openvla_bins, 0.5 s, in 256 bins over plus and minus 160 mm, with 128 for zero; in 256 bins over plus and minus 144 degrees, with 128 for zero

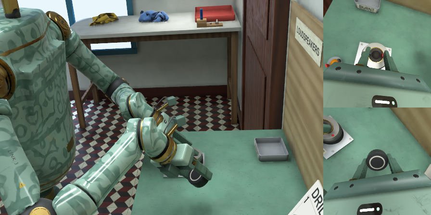R 93 174 997, 66 53 53, 69 -14 -71, 55. L 78 123 1187, 77 60 20, -10 43 -90, 38. Base. Camera 1490, -7 -90 -43

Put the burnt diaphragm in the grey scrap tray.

128 128 128 128 128 128 104 129 119 125 128 128 128 82 128 128 128
